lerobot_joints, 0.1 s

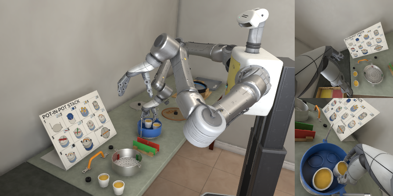R joints 77 56 -106 110 -151 44 -88, 562 -192 61, 0 0 -100, 97 23 0, 30, tips 13 17 134, 17 78 135, 7 49 68, -12 47 60. L joints 51 68 -20 135 68 -103 64, 560 288 444, 0 0 -100, -100 0 0, 104, tips 9 10 133, 25 -112 135, 6 -113 135, -11 -113 131. Torso joints 790. Base. Camera 404 1230 822, 11 -92 -39, -99 -13 4
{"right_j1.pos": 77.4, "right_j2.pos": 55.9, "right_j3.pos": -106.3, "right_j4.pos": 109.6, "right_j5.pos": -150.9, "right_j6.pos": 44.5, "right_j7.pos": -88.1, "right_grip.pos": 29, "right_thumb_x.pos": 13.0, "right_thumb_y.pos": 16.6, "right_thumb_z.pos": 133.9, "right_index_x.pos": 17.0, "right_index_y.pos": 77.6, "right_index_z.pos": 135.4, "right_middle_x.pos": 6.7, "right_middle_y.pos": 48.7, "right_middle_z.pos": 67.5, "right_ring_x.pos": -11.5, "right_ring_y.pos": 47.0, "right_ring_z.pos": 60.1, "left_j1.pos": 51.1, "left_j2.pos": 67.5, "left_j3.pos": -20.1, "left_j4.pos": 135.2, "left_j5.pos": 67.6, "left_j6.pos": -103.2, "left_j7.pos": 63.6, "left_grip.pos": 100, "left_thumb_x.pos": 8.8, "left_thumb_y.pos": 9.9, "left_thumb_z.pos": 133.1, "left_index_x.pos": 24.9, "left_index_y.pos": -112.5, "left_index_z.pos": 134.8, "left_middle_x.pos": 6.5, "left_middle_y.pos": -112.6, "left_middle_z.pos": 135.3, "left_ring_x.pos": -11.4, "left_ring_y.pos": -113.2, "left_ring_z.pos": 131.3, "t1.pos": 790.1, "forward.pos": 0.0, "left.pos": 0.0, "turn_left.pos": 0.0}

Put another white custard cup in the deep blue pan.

{"right_j1.pos": 76.8, "right_j2.pos": 55.8, "right_j3.pos": -106.4, "right_j4.pos": 109.4, "right_j5.pos": -152.2, "right_j6.pos": 44.1, "right_j7.pos": -87.2, "right_grip.pos": 15, "right_thumb_x.pos": 14.0, "right_thumb_y.pos": 31.7, "right_thumb_z.pos": 131.9, "right_index_x.pos": 17.7, "right_index_y.pos": 64.1, "right_index_z.pos": 132.9, "right_middle_x.pos": 6.7, "right_middle_y.pos": 48.5, "right_middle_z.pos": 68.2, "right_ring_x.pos": -11.6, "right_ring_y.pos": 47.0, "right_ring_z.pos": 60.1, "left_j1.pos": 51.3, "left_j2.pos": 67.5, "left_j3.pos": -20.1, "left_j4.pos": 135.2, "left_j5.pos": 67.8, "left_j6.pos": -103.3, "left_j7.pos": 63.6, "left_grip.pos": 100, "left_thumb_x.pos": 8.8, "left_thumb_y.pos": 9.9, "left_thumb_z.pos": 133.1, "left_index_x.pos": 24.9, "left_index_y.pos": -112.5, "left_index_z.pos": 134.8, "left_middle_x.pos": 6.5, "left_middle_y.pos": -112.6, "left_middle_z.pos": 135.3, "left_ring_x.pos": -11.4, "left_ring_y.pos": -113.2, "left_ring_z.pos": 131.3, "t1.pos": 789.0, "forward.pos": 0.1, "left.pos": 0.0, "turn_left.pos": 0.0}
